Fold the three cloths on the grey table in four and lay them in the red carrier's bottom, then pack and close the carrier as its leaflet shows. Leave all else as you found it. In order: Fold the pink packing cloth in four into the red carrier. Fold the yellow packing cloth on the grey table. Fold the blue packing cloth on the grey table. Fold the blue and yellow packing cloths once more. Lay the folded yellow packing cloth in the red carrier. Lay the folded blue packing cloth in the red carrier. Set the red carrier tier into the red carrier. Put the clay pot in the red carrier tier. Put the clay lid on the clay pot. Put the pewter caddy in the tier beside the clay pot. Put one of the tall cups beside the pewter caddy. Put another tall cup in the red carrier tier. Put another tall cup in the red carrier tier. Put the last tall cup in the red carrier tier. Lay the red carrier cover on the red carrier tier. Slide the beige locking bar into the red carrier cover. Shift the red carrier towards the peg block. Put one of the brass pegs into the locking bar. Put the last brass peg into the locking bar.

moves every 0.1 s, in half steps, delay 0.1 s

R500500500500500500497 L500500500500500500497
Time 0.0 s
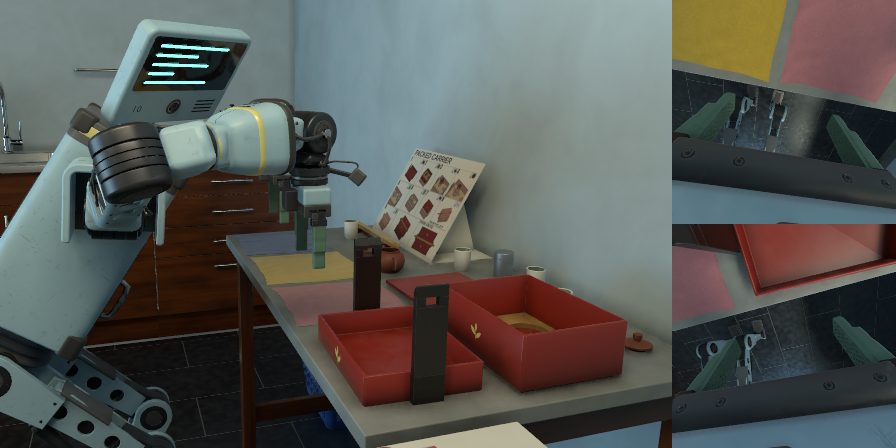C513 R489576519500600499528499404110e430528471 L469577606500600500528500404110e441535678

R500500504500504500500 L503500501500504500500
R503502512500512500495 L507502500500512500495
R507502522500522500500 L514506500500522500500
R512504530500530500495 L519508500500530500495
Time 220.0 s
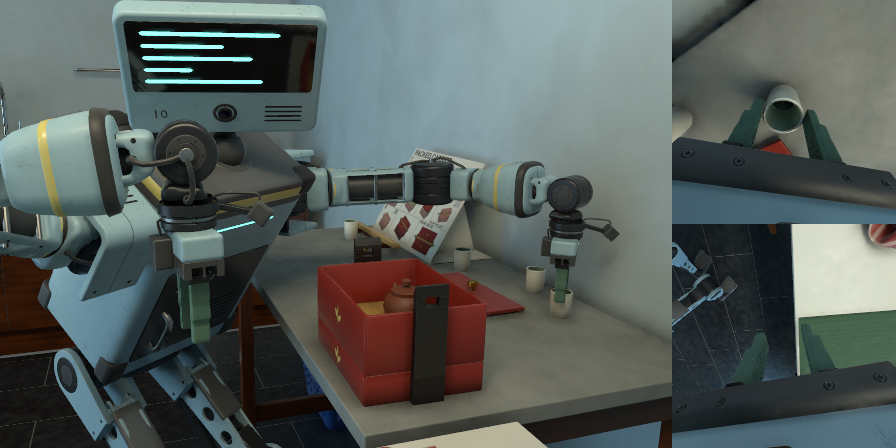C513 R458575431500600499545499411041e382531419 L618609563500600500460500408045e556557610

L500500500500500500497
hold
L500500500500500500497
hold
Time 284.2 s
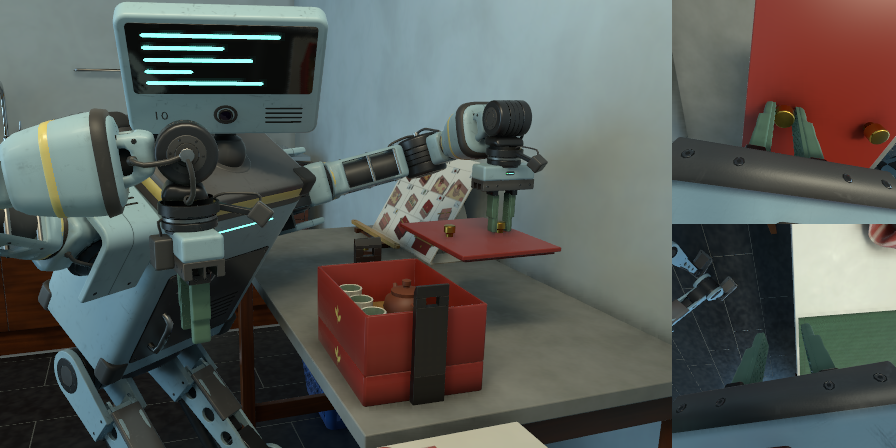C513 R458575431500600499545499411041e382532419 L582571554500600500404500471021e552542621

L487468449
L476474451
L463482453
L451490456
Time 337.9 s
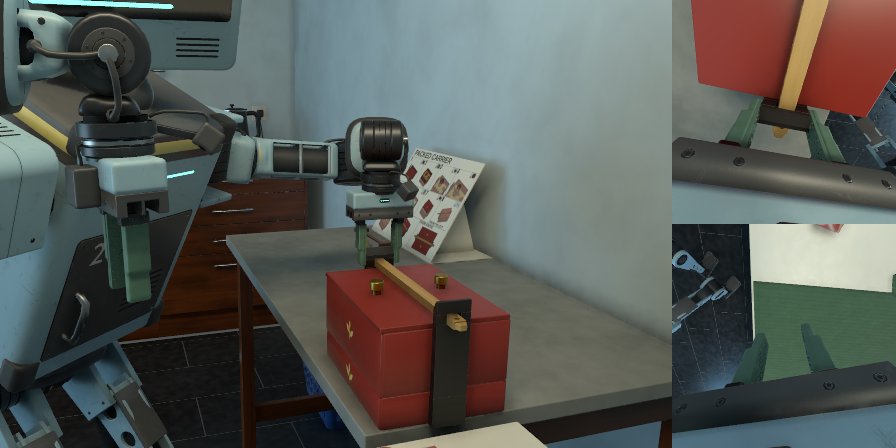C513 R451550396500600499559499419041e374492382 L520580526500600500404500472052e511545601

hold
L498500508
L496500512
L495500518
L494500520
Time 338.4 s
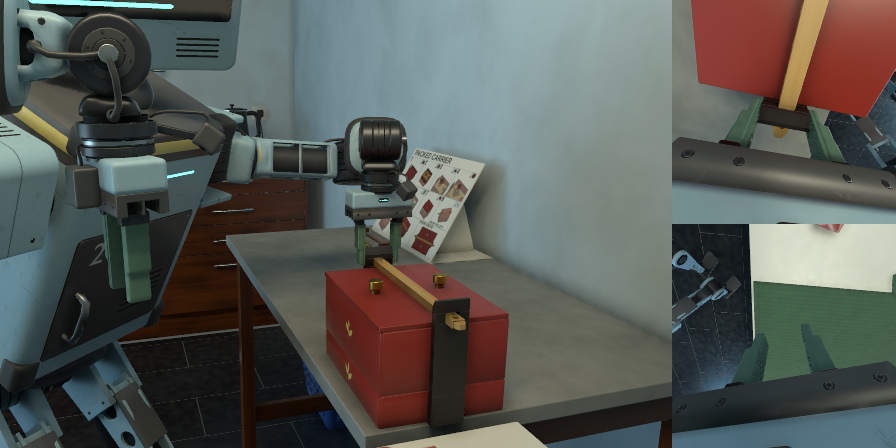C513 R451550396500600499559499419041e374492382 L520580527500600499404500472052e511545602

L495500522
L494500520
L495500518
L497500514
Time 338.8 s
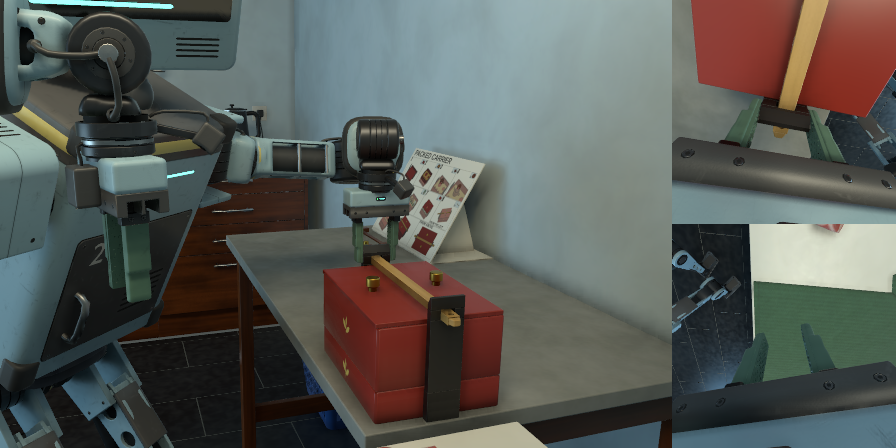C513 R451550396500600499559499419041e374492382 L519580531500600499404500472052e509544605

L498500511
hold
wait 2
L498500511
L496500517
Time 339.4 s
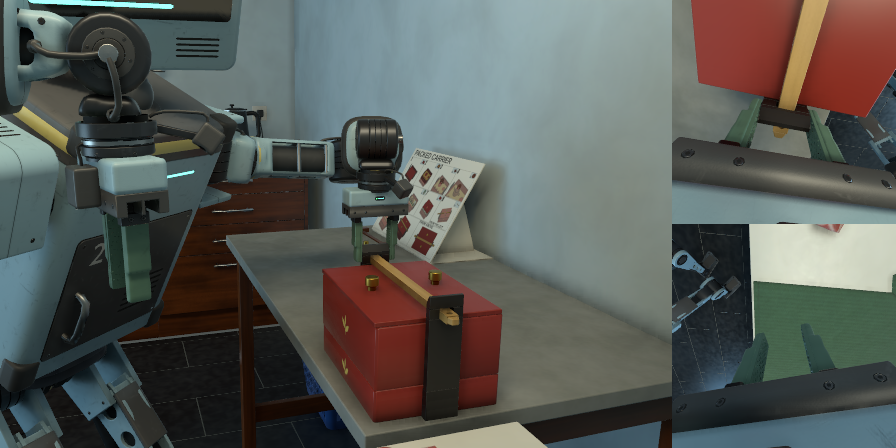C513 R451550396500600499559499419041e374492382 L518580531500600499404500472052e509544606

L495500522
L493500526
L494500528
L494500528
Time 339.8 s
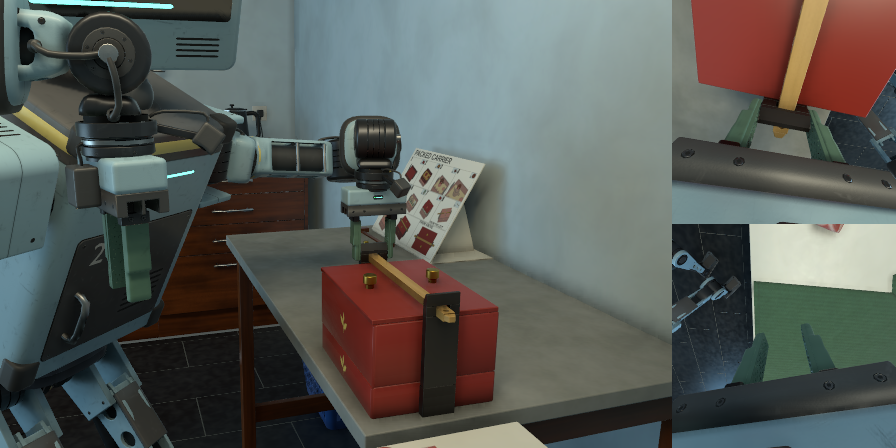C513 R451550396500600499559499419041e374492382 L518580535500600499404500472052e506544610

L493500526
L493500526
L494500528
L494500528
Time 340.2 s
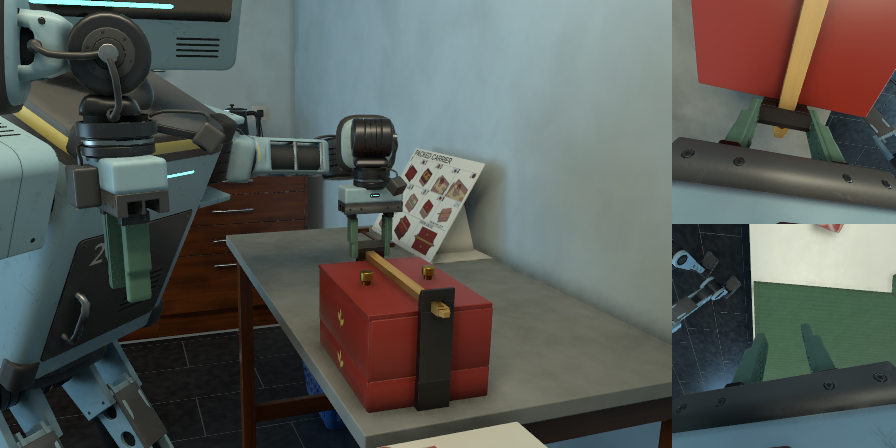C513 R451550396500600499559499419041e374492382 L517580539500600499404500472052e504543614

L493500523
L495500518
L498500511
hold
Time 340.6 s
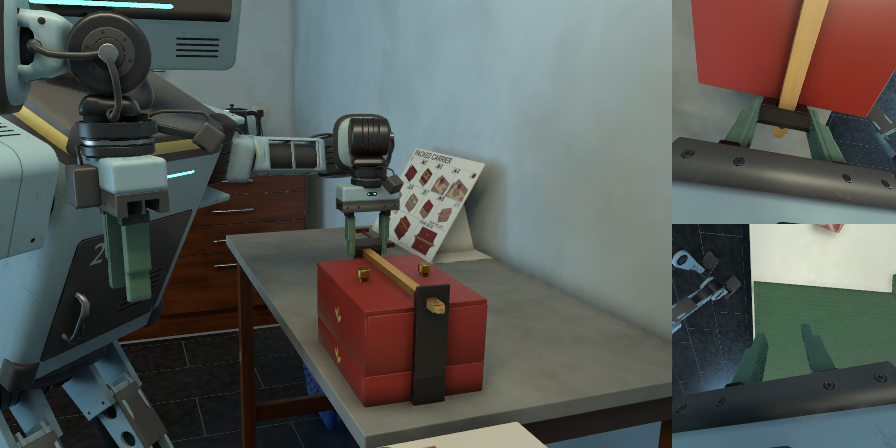C513 R451550396500600499559499419041e374492382 L516580542500600499404500472052e502543617

hold
L500500504
L501500502500500500518
hold
L500500500
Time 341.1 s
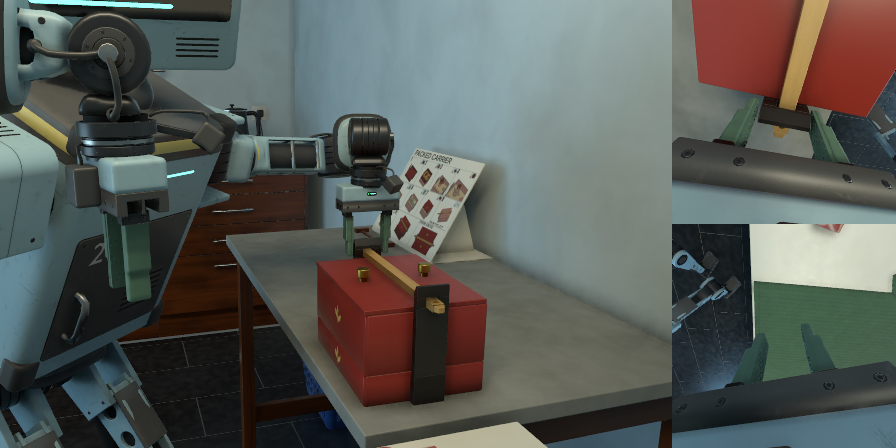C513 R451550397500600499559499419041e374492382 L516580542500600499404500472066e502543617

hold
hold
hold
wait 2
L498496508
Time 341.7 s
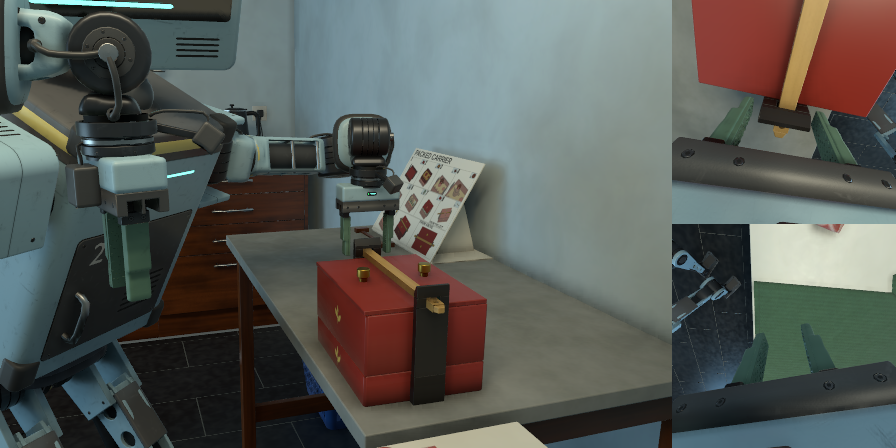C513 R451550397500600499559499419041e374492382 L516580542500600499404500472070e502543617

L494494520
L490490532
L487488544
L492490555
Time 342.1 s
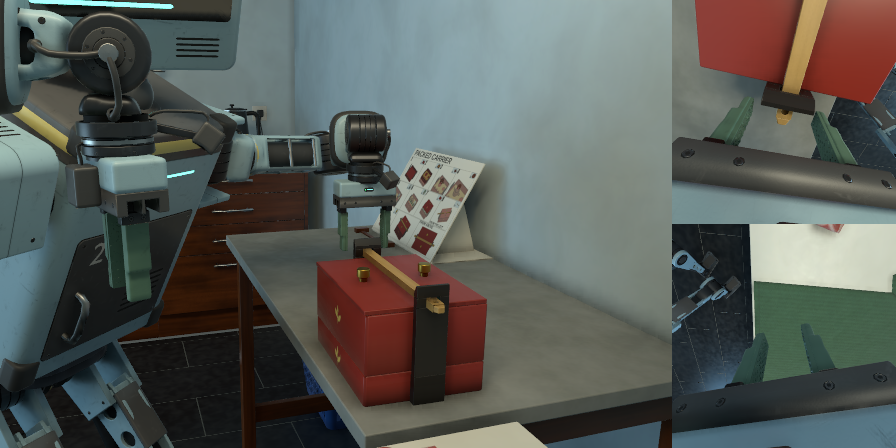C513 R451550397500600499559499419041e374492382 L514578547500600499404500472070e499542620

L497496563501502502494
L505502579
L514508593500500500493
L517510598
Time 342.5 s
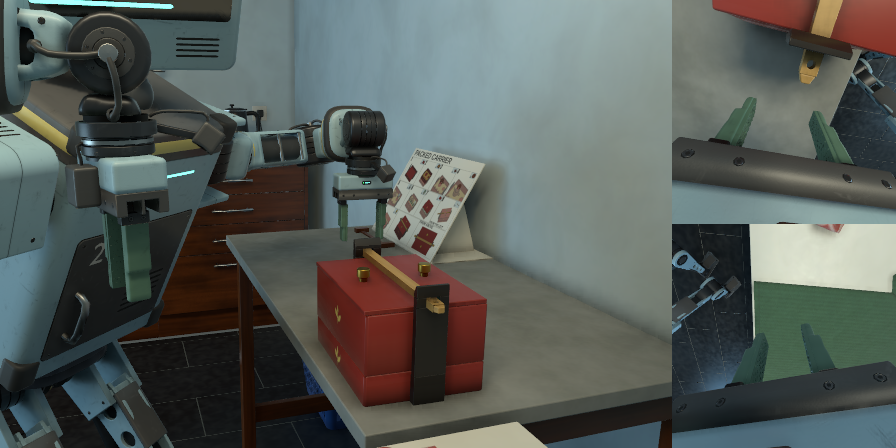C513 R451550396500600499559499419041e374492382 L515578563500600500404500473059e488538632

L518512600500500500495
L518512600
L518512600502500499495e429478531
L517512598e438484522
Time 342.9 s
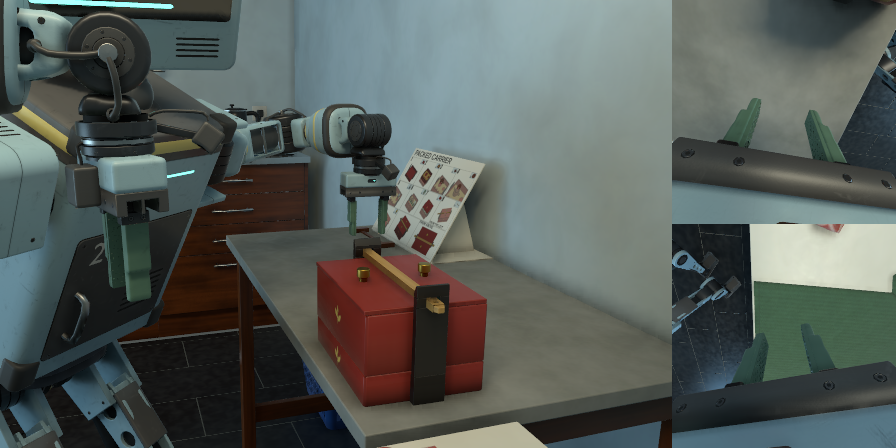C513 R451550397500600499559499419041e374492382 L519581587500600499404500473049e466531644

L517512598500500500496e445488518
L518512600
L517512598
L509518593
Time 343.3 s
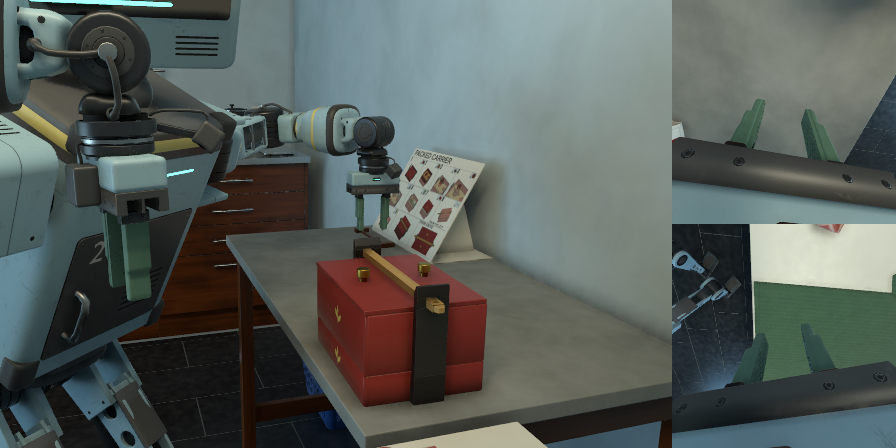C513 R451550397500600499559499419041e374492382 L523583606500600499404500473045e458529647

L505520589502500499497
L502522589
L501524587
L500526585e481500503
